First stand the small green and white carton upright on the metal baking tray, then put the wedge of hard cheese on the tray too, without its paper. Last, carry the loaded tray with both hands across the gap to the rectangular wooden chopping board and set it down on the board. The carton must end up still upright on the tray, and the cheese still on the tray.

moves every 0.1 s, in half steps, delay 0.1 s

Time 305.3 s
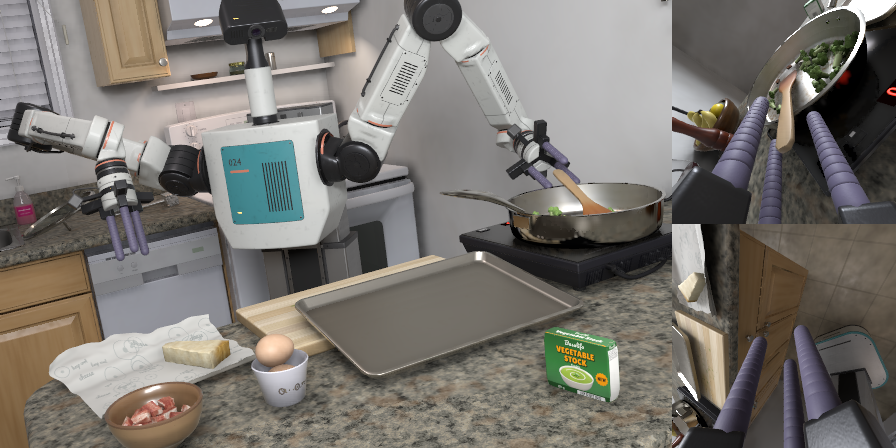C512 R387579593519590460402522502040e310513691 L609571618515529406412548501065e549478636

L495458505e470490489
Le492506479
L502498502e504514475
L502494498500500500503e495510472
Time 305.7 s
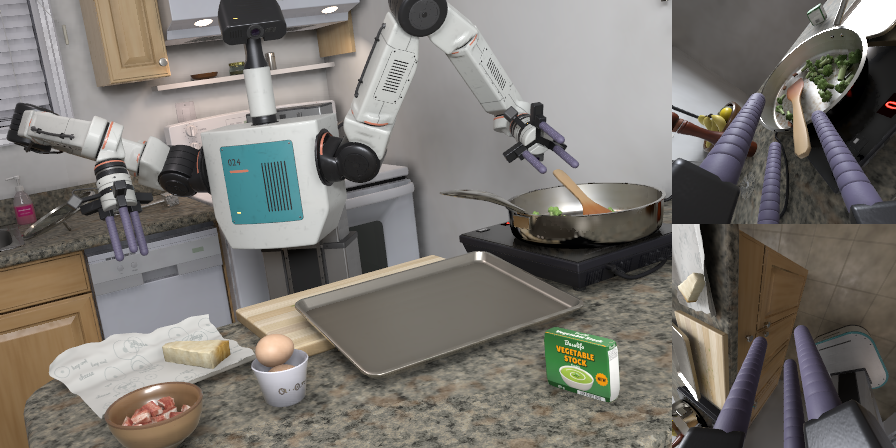C512 R387580593519590460402522502040e310513691 L608564618515530406413548501065e545478632

L494468477502498500500
L484442452506498497500
L478434431510498496500
L476438419510496496500e377500445
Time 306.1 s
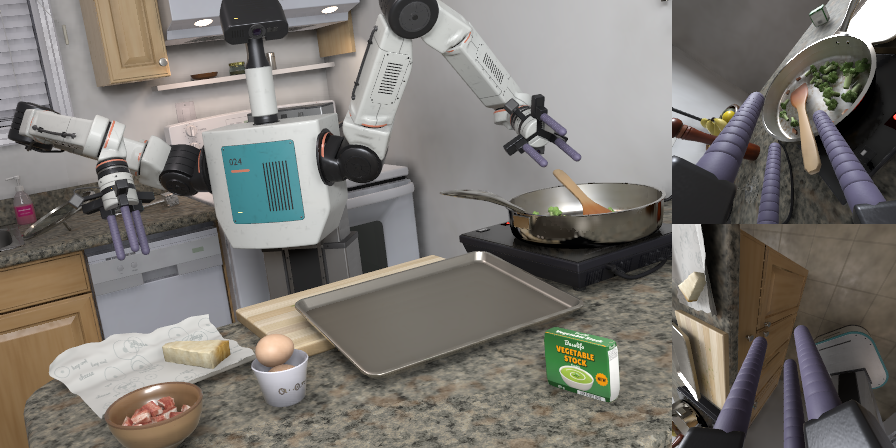C512 R387579593519590460402522502040e310513691 L607558613516532407413549502068e535476627

L475442413510496496500e377512445
L473448413510496496500e378522449
L467456412510496496500e381532453
L461464409510496496500e384540459
